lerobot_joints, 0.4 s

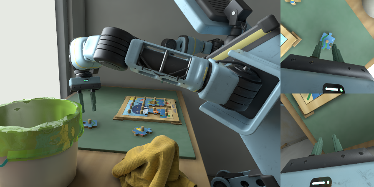R joints 144 44 -99 96 101 -91 123, 560 -237 100, 0 -1 -100, 94 33 0, 33. L joints 147 32 -121 66 114 -102 2, 586 326 70, -36 18 -92, 44 90 0, 33. Torso joints 231. Base. Camera -9 836 348, 55 -79 -26, -81 -58 4
{"right_j1.pos": 143.6, "right_j2.pos": 43.5, "right_j3.pos": -98.7, "right_j4.pos": 96.5, "right_j5.pos": 101.4, "right_j6.pos": -91.4, "right_j7.pos": 123.1, "right_grip.pos": 30, "left_j1.pos": 146.7, "left_j2.pos": 31.9, "left_j3.pos": -120.9, "left_j4.pos": 66.4, "left_j5.pos": 114.0, "left_j6.pos": -102.2, "left_j7.pos": 1.8, "left_grip.pos": 30, "t1.pos": 230.7, "forward.pos": 0.0, "left.pos": 0.0, "turn_left.pos": 0.0}

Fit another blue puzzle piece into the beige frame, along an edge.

{"right_j1.pos": 143.7, "right_j2.pos": 43.5, "right_j3.pos": -98.7, "right_j4.pos": 96.5, "right_j5.pos": 101.4, "right_j6.pos": -91.4, "right_j7.pos": 123.1, "right_grip.pos": 30, "left_j1.pos": 146.1, "left_j2.pos": 32.8, "left_j3.pos": -120.9, "left_j4.pos": 68.1, "left_j5.pos": 113.3, "left_j6.pos": -101.1, "left_j7.pos": 2.3, "left_grip.pos": 30, "t1.pos": 230.7, "forward.pos": 0.1, "left.pos": 0.0, "turn_left.pos": 0.0}
